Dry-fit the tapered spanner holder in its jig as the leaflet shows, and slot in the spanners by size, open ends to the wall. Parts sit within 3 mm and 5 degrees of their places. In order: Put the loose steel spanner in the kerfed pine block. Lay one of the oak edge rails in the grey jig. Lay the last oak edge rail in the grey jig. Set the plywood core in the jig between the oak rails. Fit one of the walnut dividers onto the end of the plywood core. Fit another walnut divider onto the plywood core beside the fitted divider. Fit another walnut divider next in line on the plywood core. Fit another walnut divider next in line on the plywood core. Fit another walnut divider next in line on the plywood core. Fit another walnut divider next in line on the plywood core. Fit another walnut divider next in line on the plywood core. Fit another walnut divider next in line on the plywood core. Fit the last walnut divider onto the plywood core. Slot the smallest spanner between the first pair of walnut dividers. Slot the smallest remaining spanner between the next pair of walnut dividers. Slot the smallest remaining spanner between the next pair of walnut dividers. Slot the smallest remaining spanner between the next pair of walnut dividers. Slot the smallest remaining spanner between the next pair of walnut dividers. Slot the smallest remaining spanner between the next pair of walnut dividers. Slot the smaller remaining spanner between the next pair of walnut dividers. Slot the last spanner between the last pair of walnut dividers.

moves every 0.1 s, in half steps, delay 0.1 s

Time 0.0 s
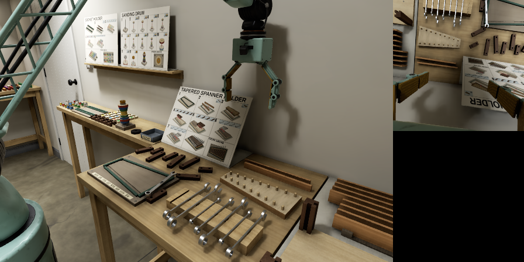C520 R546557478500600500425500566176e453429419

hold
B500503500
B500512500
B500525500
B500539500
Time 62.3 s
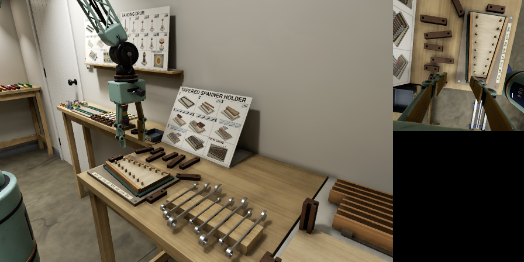C520 R431594487500600499434499425078e379411447

R577510573
R567530564
R552550552
R531552531
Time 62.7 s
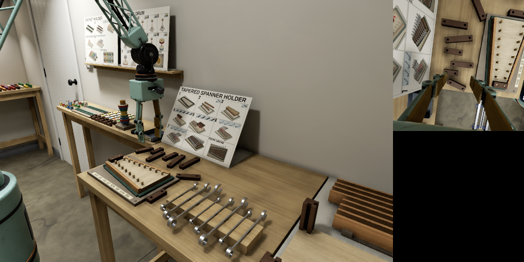C520 R445596501499600499434498424078e390419457

R513540512
R502522501
hold
hold
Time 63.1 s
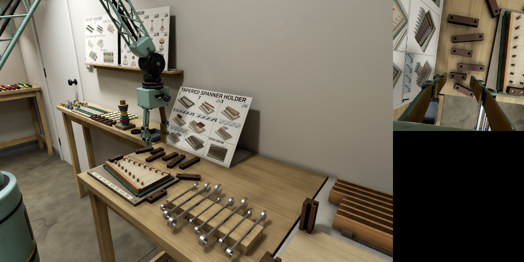C520 R450605505499600499434499424078e396424463

hold
R500514500
R502528501
R502538501
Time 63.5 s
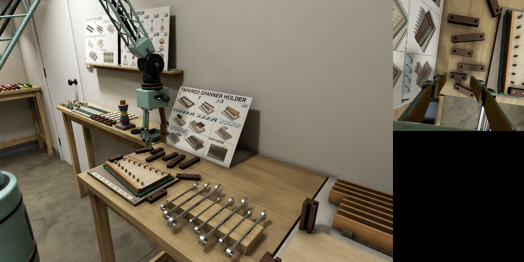C520 R449606505500600500434500424078e396424463

R500532500
R500520500
R500508500
hold
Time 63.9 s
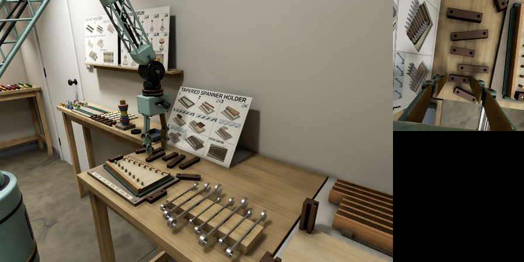C520 R450612505500600500434500424078e400428466

R498498499500502500460
R500500500500502500460
R500500500500500500460
hold
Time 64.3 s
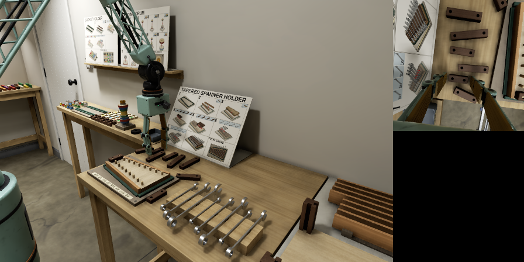C520 R450612505500600500434500425078e400428466

R500500500500500500460
R500500500500500500490
R500500500500500500490
R500500500500500500490
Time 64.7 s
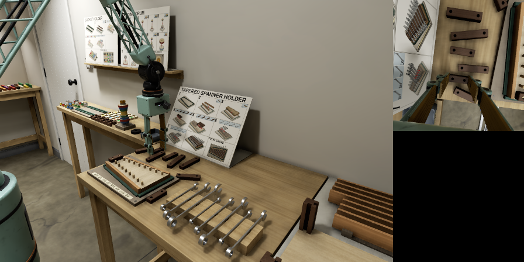C520 R450612505500600500434500425061e400428466

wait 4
R499478498
R495454495
R485428479
R473428463
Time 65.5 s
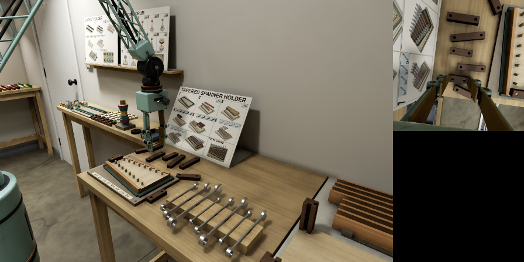C520 R449606504501600500434501425061e397425464

R456444442
R445470429
R439492421
R436498418
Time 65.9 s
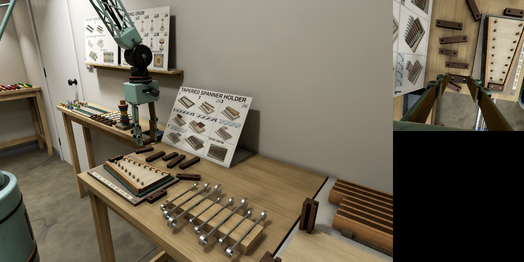C520 R440596492502600501434502425061e386415452

R438500416
R438502416
R439504421
R443506428
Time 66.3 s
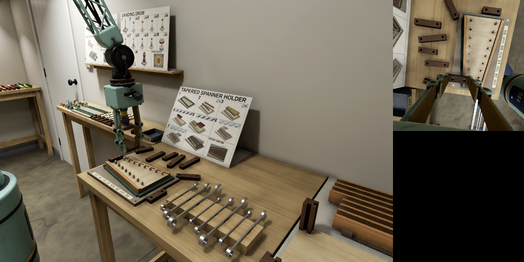C520 R427596475501600502434502425061e378409442

R460512450
R479516471
R492514490
hold
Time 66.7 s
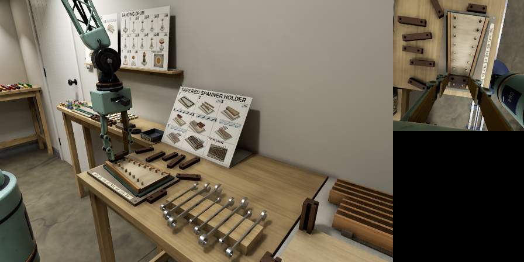C520 R420599466501600501434501425061e375407438

hold
hold
R502502501
R502506501
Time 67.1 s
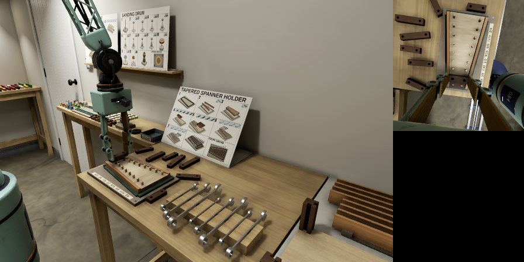C520 R419599466500600500434500425061e376408439

R502510501
R500512500
R500514500
R500516500
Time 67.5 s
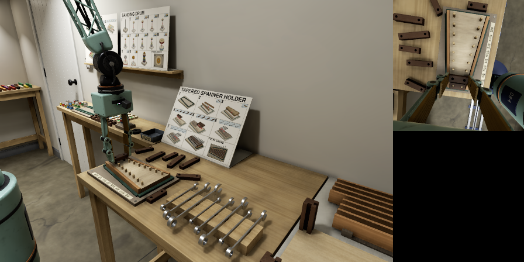C520 R420601466500600500434500425061e378409440

R500516500
R500512500
R500508500
hold
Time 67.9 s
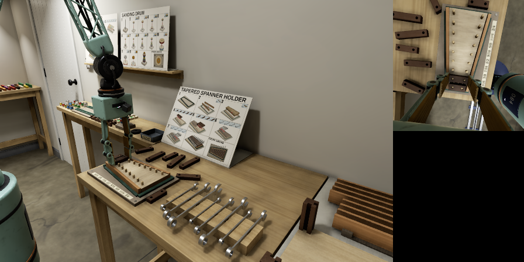C520 R420604466500600500434500425061e381410441

hold
R500502500500500500510
hold
hold
hold
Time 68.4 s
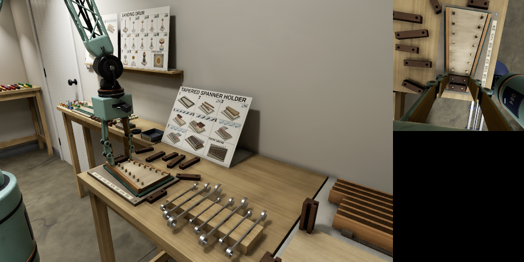C520 R420604466500600500434500425069e381410442

hold
hold
R500474500
R504450495
R525446470
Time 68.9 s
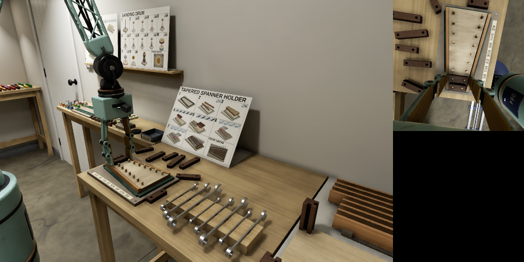C520 R420603466500600500434500425071e380410441

R553464442500500500513
R573482425
R573492416
R577502416
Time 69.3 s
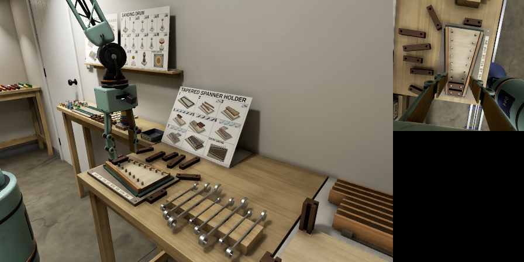C520 R428594456500600501434501425073e377406430

R576502413
R578500414
R576502413
R576504413
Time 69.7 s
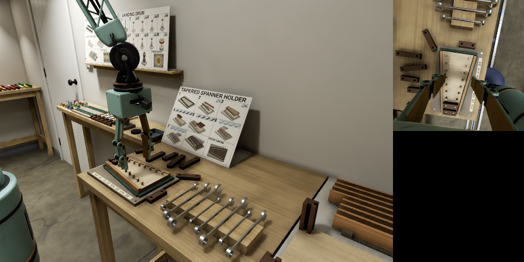C520 R444594439499600502434501425084e385408421

R575510415
R567528423
R557548437
R536552460
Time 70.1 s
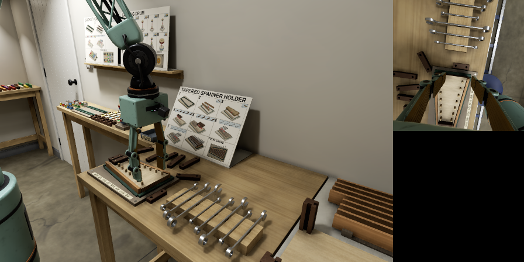C520 R459596422499600502434501425084e396412413

R515540481
R504524495
hold
hold
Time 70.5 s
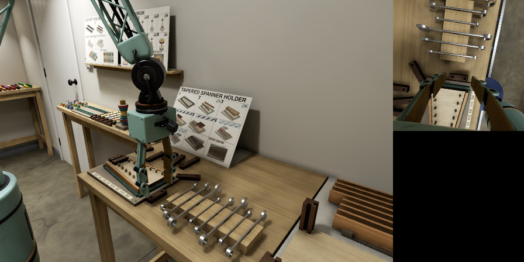C520 R464605417500600501434501425085e406418412

hold
R500514500
R500528500498498499500
R500538500
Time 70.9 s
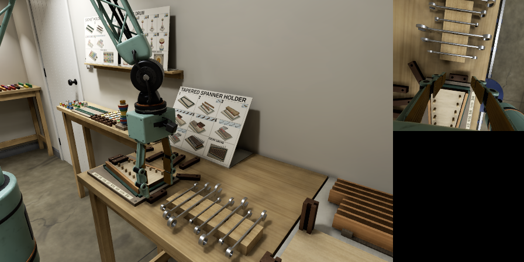C520 R464605417501600500434501425084e406418412

R500534500
R500520500
hold
hold
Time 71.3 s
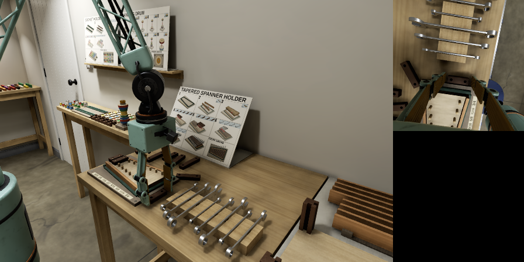C520 R464612417500600499435500424084e412421413

R500498500500500500460
R500500500500500500460
R500500500500500500460
R500500500500500500460
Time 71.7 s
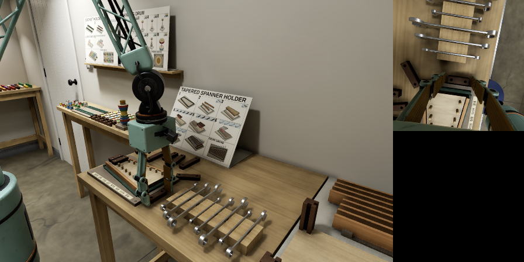C520 R464612417501600499435500424083e412421413

R500500500500500500460
R500500500500500500490
R500500500500500500490
R500500500500500500490
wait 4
R499476502
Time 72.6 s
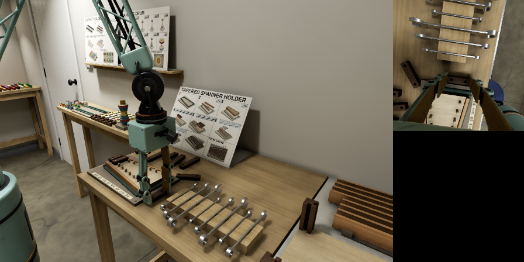C520 R464612417501600499435500424068e412421413

R496452505
R486424515
R476418529
R455432550
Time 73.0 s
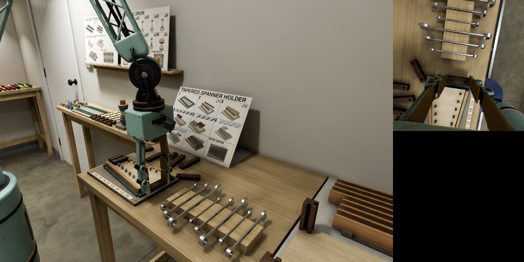C520 R462601419501600499435500424068e403416413

R442458567
R434484579
R428494580
R428500580
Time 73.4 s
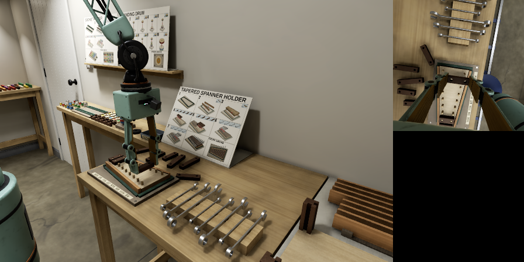C520 R450593433502600498435500424068e388409419

R428502582
R428502582
R430504580
R431510576505502505500
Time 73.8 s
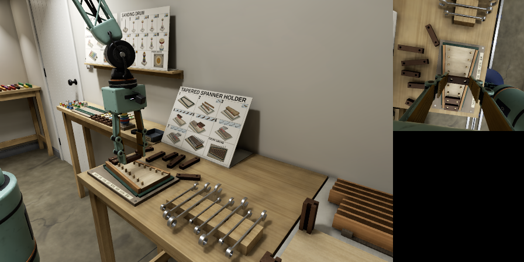C520 R436593449502600497435499424068e379407427

R440518568
R462528541
R485532517
R499524502505500504500
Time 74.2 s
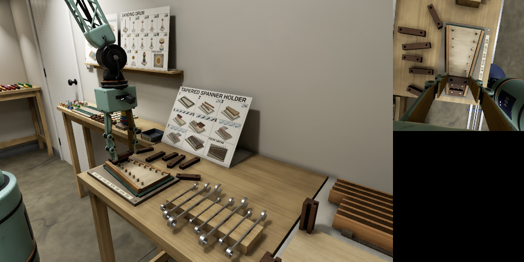C520 R425597461502600497434499425068e376407435

hold
hold
hold
R498504499
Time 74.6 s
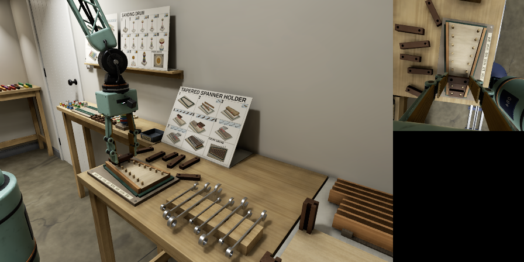C520 R426599460500600500434500425068e380408436

R498508499
R500512500499500498500
R500512500
R500514500
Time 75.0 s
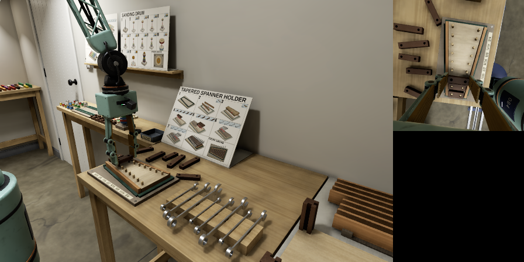C520 R426601460501600499434500425068e381409437

R500514500
R500514500
R500512500
R500508500
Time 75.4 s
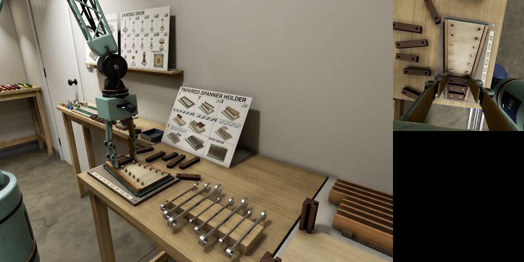C520 R425603460501600499434500425068e383410438

hold
hold
R500504500500500500510
R500504500500500500509
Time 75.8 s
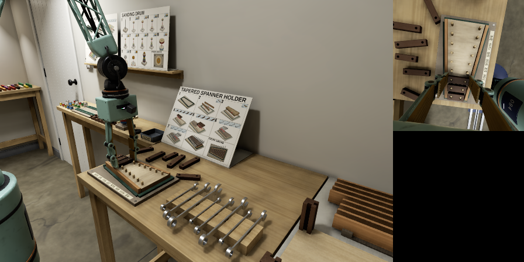C520 R426604460501600499434500425068e384411439

hold
R500500500
hold
hold
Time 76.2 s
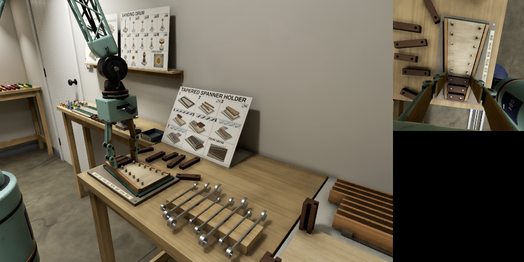C520 R426604460501600499434500425077e384411439

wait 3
R500476500
R505454504
R527446522
R559462543501500502515
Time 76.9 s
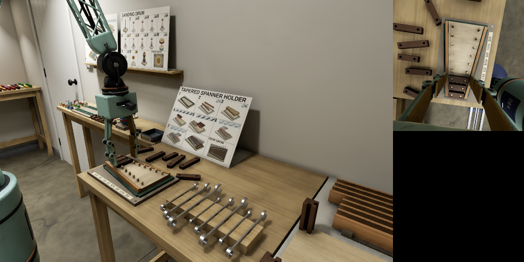C520 R426599461502600499434500425077e380409437

R579480559
R587494561
R588502566500502500500
R590502566
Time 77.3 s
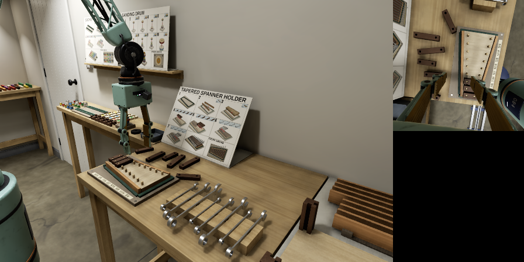C520 R440594471500600499434499425088e384411440

R588502566
R588510566
R576530556503502497500
R562550546
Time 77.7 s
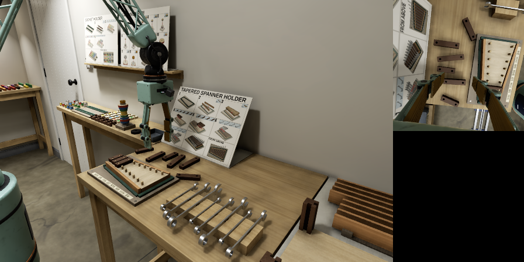C520 R458595484499600498433498426092e395418448

R538552527
R516542511
R502522501
hold
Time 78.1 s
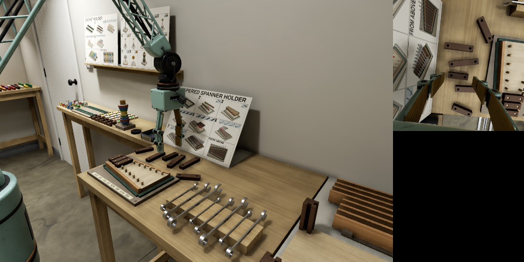C520 R467604491499600498433498426092e405426455

hold
hold
R500516500
R500530500502498501500
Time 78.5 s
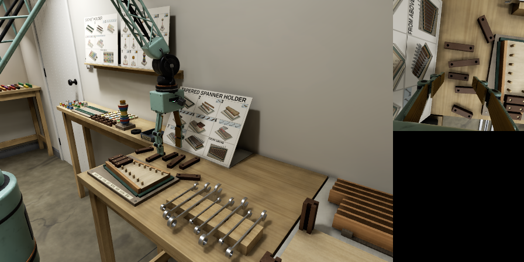C520 R466605491500600499433500426092e405426454

R500538500
R499532498
R500520500
hold
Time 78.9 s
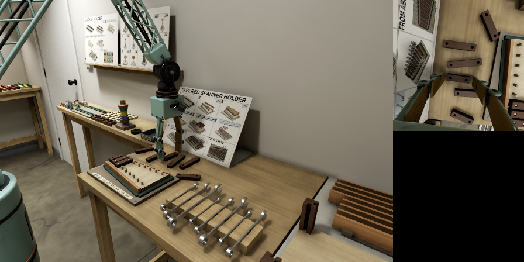C520 R466611491500600500433500425092e409429456

hold
R498498499501500498460
R500500500500500500460
R500500500500500500460
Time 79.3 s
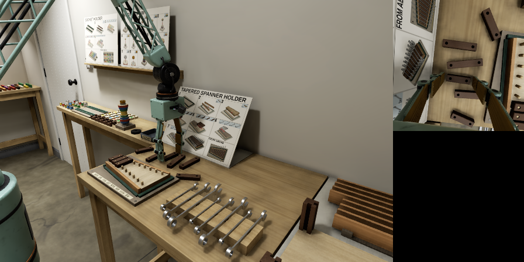C520 R466612491500600500433500425092e410430457

R502500501500502500460
R498500499500500500460
R500500500500500500490
R500500500500500500490
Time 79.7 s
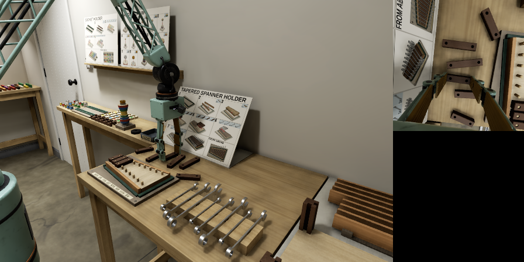C520 R466612491500600500433500426075e410430457

R500500500500500500490
hold
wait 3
R498478499
R495454495
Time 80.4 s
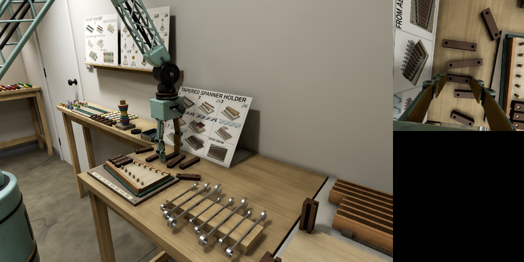C520 R466612491500600500433500426075e410430457

R482430483
R469426469
R447444450
R432470438
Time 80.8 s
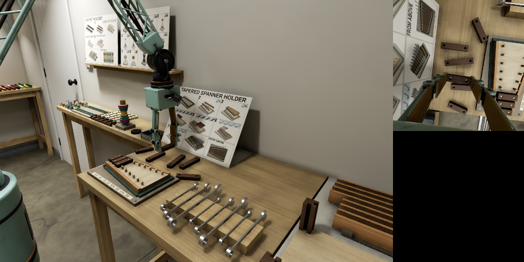C520 R462598486501600501433501426075e400422450

R425494432
R423498427497498503500
R425500427
R424500429
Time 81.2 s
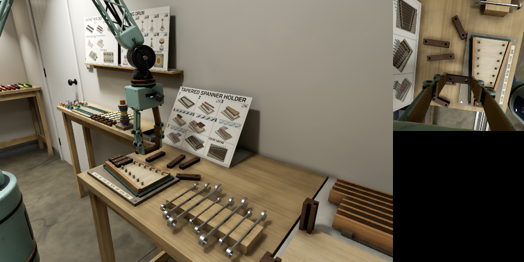C520 R447596472502600501434502425075e390414441

R425504432
R433506436
R452512456497498503500
R473516476
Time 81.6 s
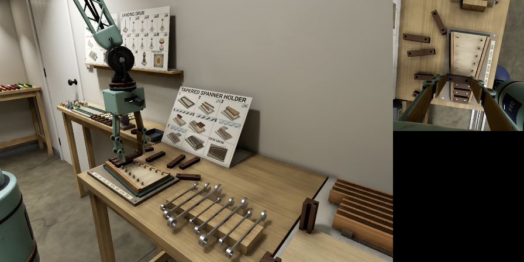C520 R432597458502600502434502425075e381409434

R490514491
hold
hold
hold
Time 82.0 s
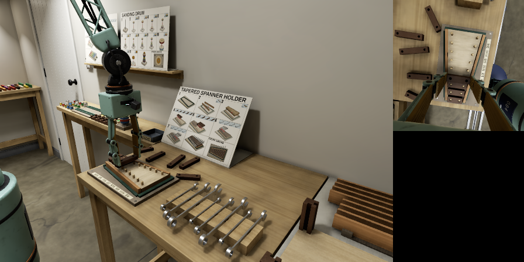C520 R430599456500600500434500424075e382409433

R500504500
R500508500
R500512500
R500512500
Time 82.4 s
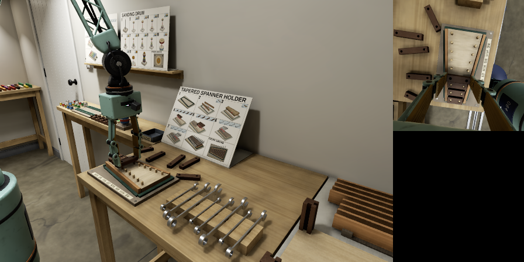C520 R430600456500600500434500424075e383409434

R500512500
R500514500
R500514500
R500514500
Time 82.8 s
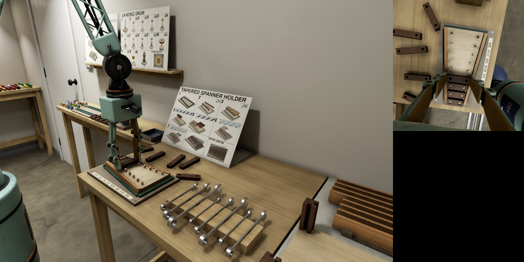C520 R430603456500600500434500424075e386411435

R500508500
hold
hold
R500502500500500500510
hold
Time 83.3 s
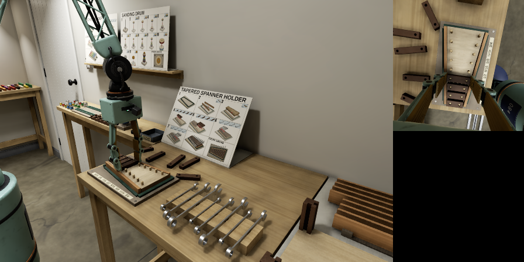C520 R430604456500600500434500424075e387411436

hold
hold
hold
hold
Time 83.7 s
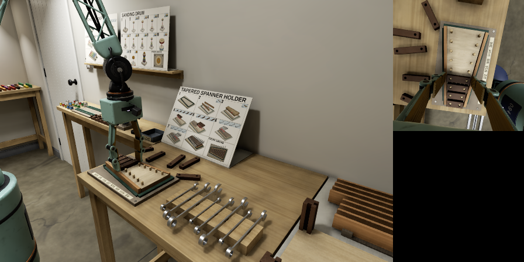C520 R430604456500600500434500425085e388412436

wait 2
R500476500
R500452506500502500500
R503446536500508500500
R509462573500512500514
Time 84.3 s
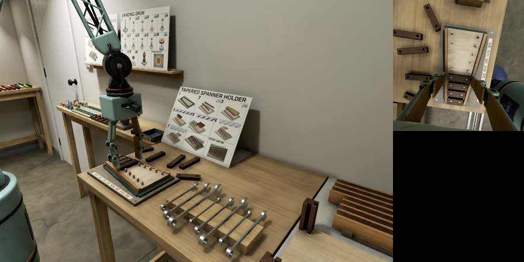C520 R430600457500600500434500425085e383409434

R510482600499516502500
R508494608500518500500
R510502613502520501500
R510502615504520501500
